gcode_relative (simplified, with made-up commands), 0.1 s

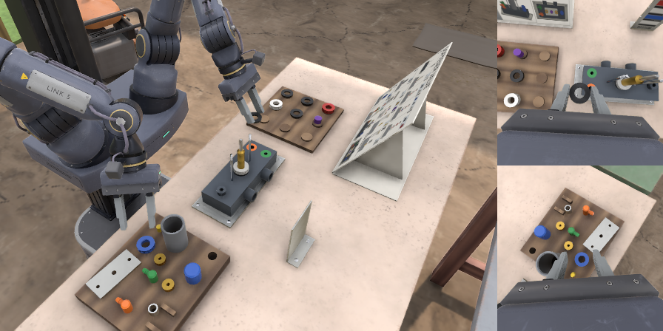R 449 -304 126, 31 -40 -86, -79 -62 0, 48. L 472 119 138, 50 0 -87, 1 -100 0, 39. Base. Camera 890 -570 806, -36 57 -73, 84 54 1

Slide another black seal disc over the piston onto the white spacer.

T1 G91 G1 X0.0 Y0.0 Z0.0 A0.0 B0.0 C0.0 S48.2
T2 G91 G1 X6.3 Y-20.1 Z10.9 A0.0 B0.0 C0.0 S28.0
